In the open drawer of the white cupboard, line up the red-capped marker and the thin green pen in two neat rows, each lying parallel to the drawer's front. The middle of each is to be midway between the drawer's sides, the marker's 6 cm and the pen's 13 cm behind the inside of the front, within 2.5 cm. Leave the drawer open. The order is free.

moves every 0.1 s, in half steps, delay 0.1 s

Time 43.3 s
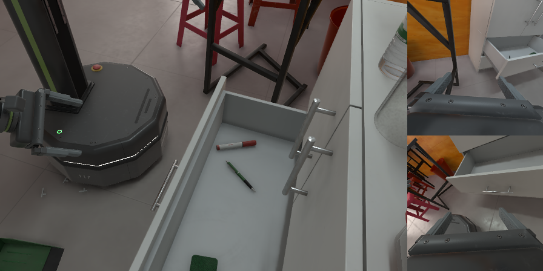C550 R434633363572560535511539409110e349544355 L515632515565546440434496425110e408598559

hold
R511500499500504497500
R527500496499510492500
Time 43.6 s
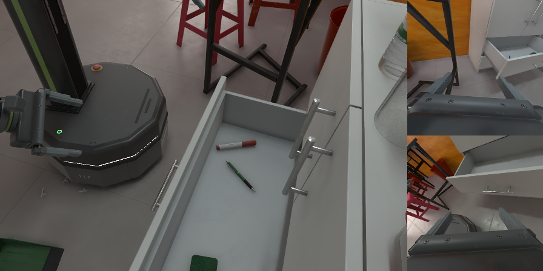C550 R434633363572560534511539408110e349544355 L515632515565547440434496425110e408598559

R552500491497522485500
R578500487494532476500
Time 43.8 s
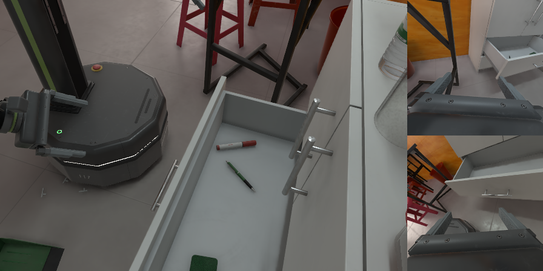C550 R438633362577557530508538408110e349547356 L515632515565547440434496425110e408598558

R594498484494538476500
R599498481494542479500
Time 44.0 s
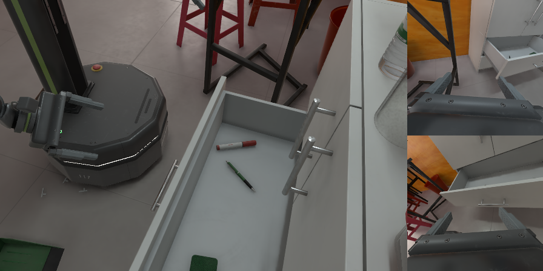C550 R448633360585550517499535406110e349555361 L515632515565547440434496425110e408598558

R601500482496542483500
R597502487498540490500
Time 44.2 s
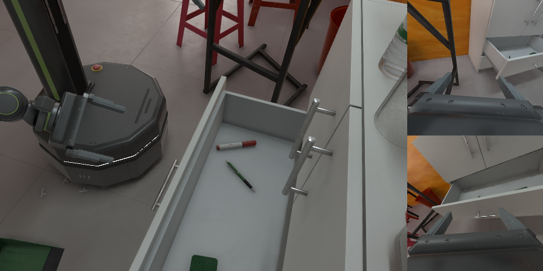C550 R459633358590543502486534407110e351565367 L515632515565547440434496425110e408598558

R579500490498532496500
R552502497500518500500
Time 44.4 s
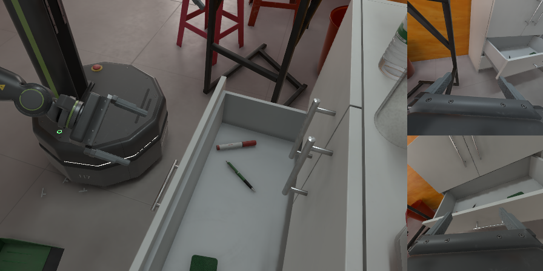C550 R470634356591540489473534410110e356575373 L515632515565547440434496425110e408598558

R536506504502510504500
R535506505503508505500
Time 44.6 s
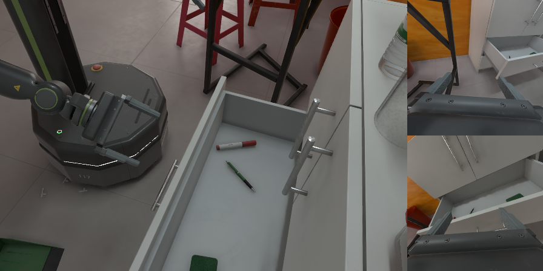C550 R475634356590541483468534412110e359581376 L515632515565547440434496425110e408598558

R533504504503508505500
R537506505503508505460
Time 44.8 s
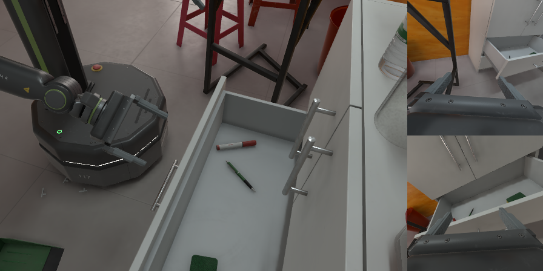C550 R479635357588543481464535413110e363585378 L515632515565547440434496425110e408598558

R561512511505510509460
R581518518509510518460
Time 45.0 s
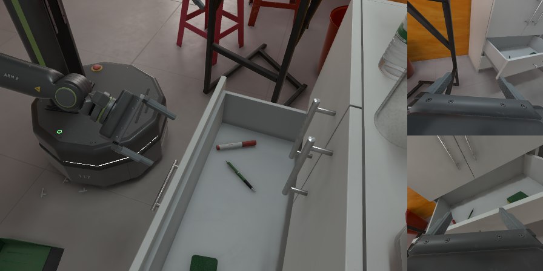C550 R484636357586546479461535415110e366588380 L515632515565547440434496425110e408598558

R587524523514508524500
R586528525515508528500
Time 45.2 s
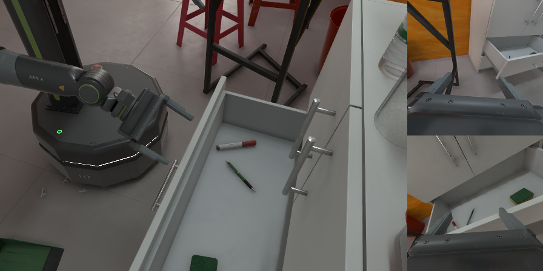C550 R494638360582553477455535418110e375595382 L515632515565547440434496425110e408598558

R582530526516508534460
R578530528516508540460
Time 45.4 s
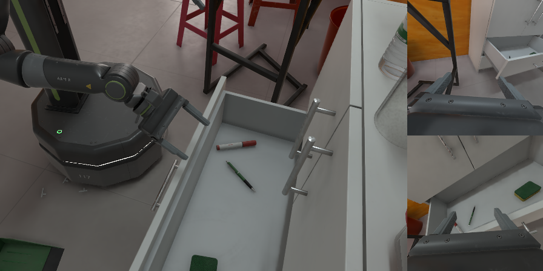C550 R504642362574563479448535422082e387601384 L515632515565547440434496425110e408598558

R574532527518510544461
R569534526519512547500
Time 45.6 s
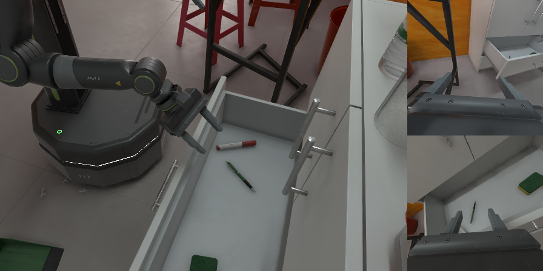C550 R512646366563575481441531426053e402605385 L515632515565547440434496425110e408598558

R566536526516512547500
R564534527514512546500
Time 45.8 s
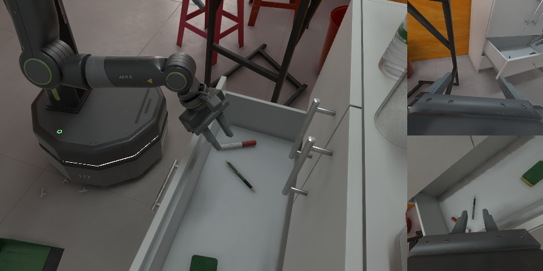C550 R520650368547587484432524431035e418606386 L515632515565547440434496425110e408598558

R556530523511514540500
R549526520508512535500
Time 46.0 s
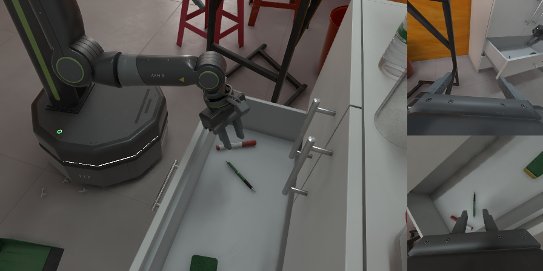C550 R528654371531594487426516435035e434605387 L515633515565547440434496425110e408598558

R538520516505510528500
R528512513505508522500
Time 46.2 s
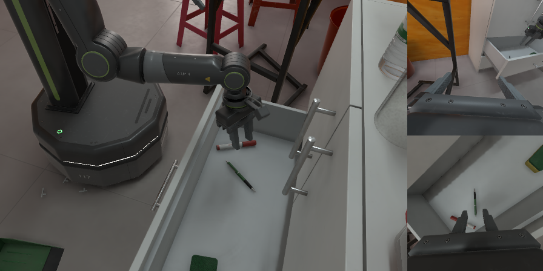C550 R533657373518598488421507439035e448602388 L515633515565547440434496425110e408598558

R516506508503506515500
R509502505501504508500
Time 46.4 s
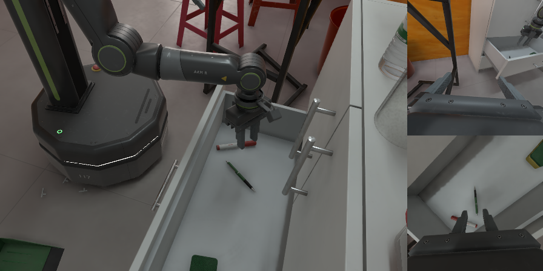C550 R536658375510599489419502441035e456598389 L515633515565547440434496425110e407598558

R503500503
hold
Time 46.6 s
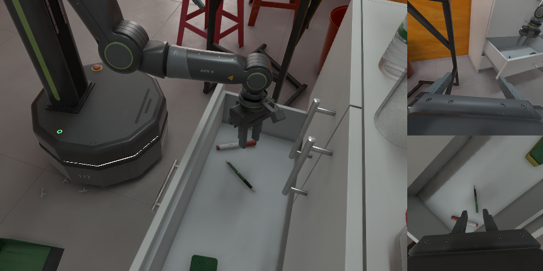C550 R537659375507599489418500442035e460596390 L515632515565547440434496425110e407598558

hold
hold
R500506500e503506500 L499506502e503508500
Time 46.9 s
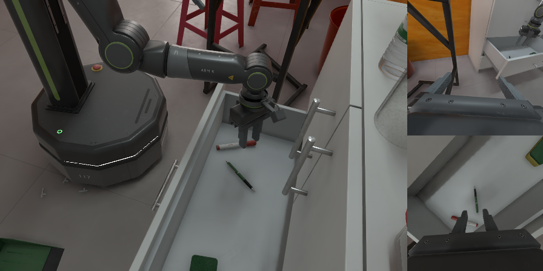C550 R537658375508599489418500442035e460596390 L515632515565547440434496425110e407598558

R498520499e504520501 L499520502e503522500
R498532499e503532500 L500534500e503536500
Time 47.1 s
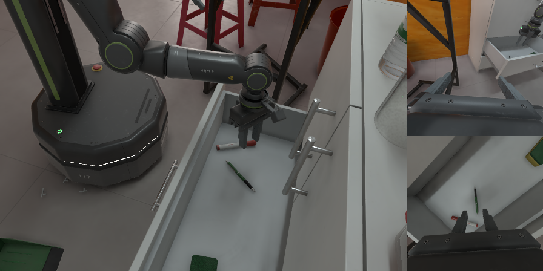C550 R537659375508599489418500442035e460597390 L515633515565547440434496425110e407599559

R500542500e504538501 L498542499e503542497
R500548500e504538501 L498548499e501544496
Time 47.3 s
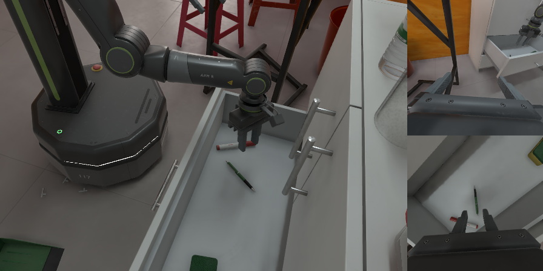C550 R537663375508599489418500442035e460600390 L515637515565547440434496425110e408602558

R499546502e504538501 L498546499e503542497
R497540500e503538500 L500540500e503540500
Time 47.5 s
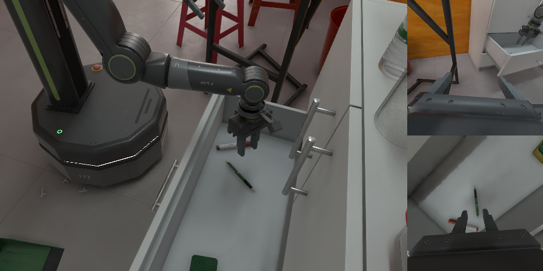C550 R537669375508599489418500442035e461605390 L515643515565547440434496425110e407607558

R498534499e503538500 L499534502e502538501
R498534499e503536500 L499534502e502538501
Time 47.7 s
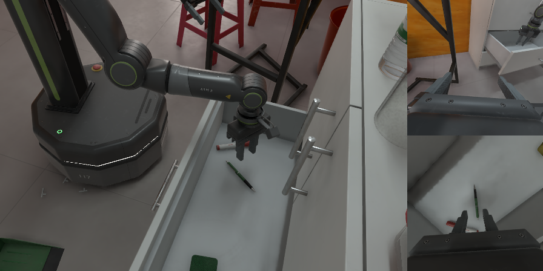C550 R537674375508599489418500442035e461609390 L515648515565547440434496425110e408612558

R500536500e503536500 L498536499e503538500
R499536502e503536500 L498536499e503540500
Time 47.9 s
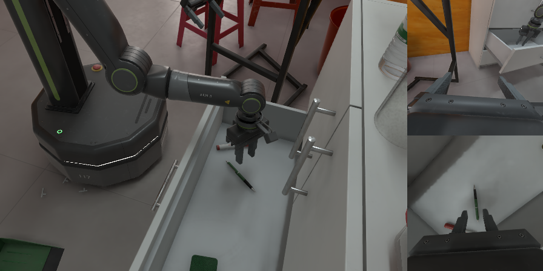C550 R537678375508599489418500442035e461614390 L515652515565547440434496425110e407616558

R499536502e503538500 L500536500e503540500
R498536499e503538500 L500536500e502540501
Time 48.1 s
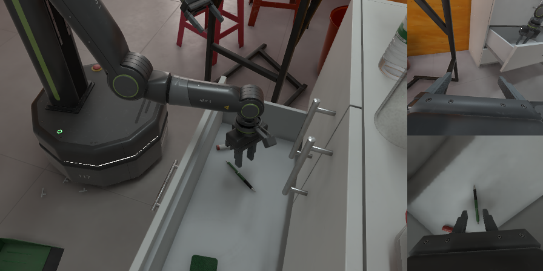C550 R537682375508599489418500442035e461618390 L515656515565547440434496425110e408620558

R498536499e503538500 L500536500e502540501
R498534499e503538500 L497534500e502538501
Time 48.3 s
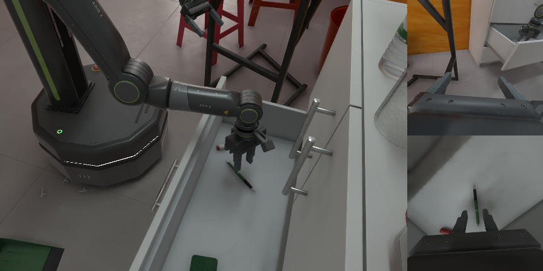C550 R537686375508599489418500442035e461622390 L515660515565547440434496425110e408625558

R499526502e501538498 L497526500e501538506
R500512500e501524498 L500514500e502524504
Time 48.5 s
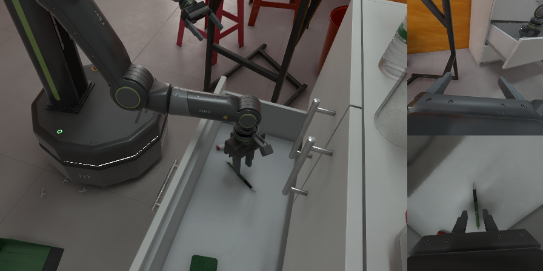C550 R537690375508599489418500442035e460627390 L515664515565547440434496425110e408629558

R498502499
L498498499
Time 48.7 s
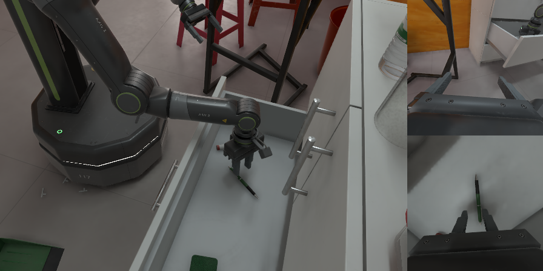C550 R537692375508599489418500442035e460630390 L515666515565547440434496425110e408632559

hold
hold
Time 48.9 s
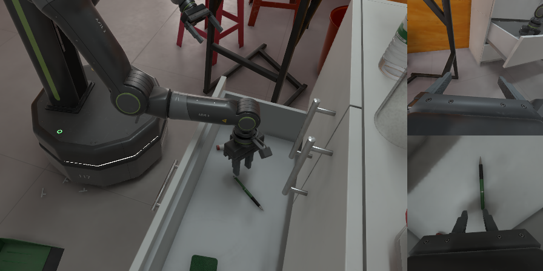C550 R537692375508599489418500442035e460630390 L515666515565547440434496425110e408632559

R501498498
R503488490498500499500
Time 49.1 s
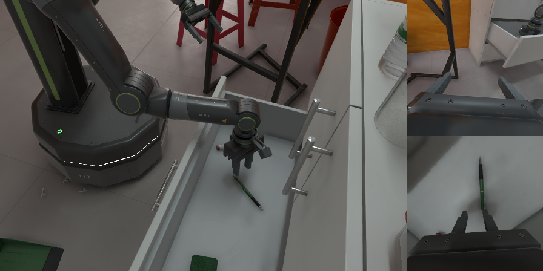C550 R536692375508599489418500442035e460630390 L515666515565547440434496425110e407632559

R506480474494500498500
R511482449489502494500
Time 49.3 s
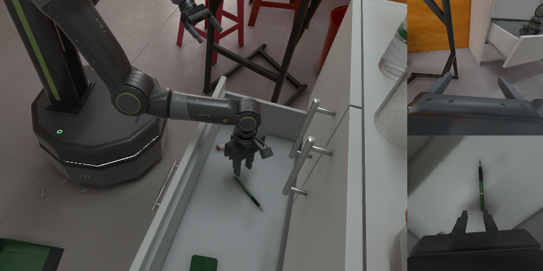C550 R537690373508599488418500442035e460630389 L515666515565547440434496425110e407632558

R516488433488502490500
R513502441489502491500
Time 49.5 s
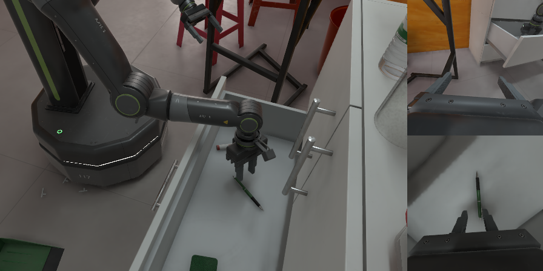C550 R539689367511598484418500443035e461629387 L515666515565547440434496425110e407632558

R508516460492502494500
R504520480
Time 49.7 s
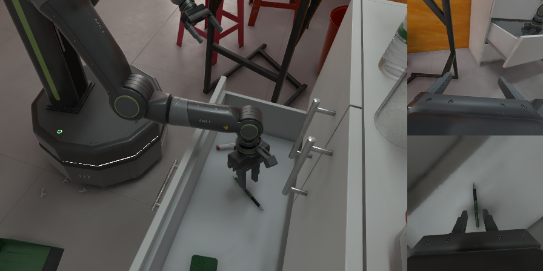C550 R540690361514597480418500443035e461628384 L515666515565547440434496425110e407632558

R501516496
R499508502
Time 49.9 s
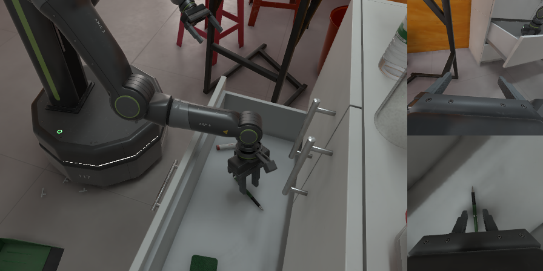C550 R541692359514597479417500444035e462627383 L515666515565547440434496425110e407632558

R499502502
hold
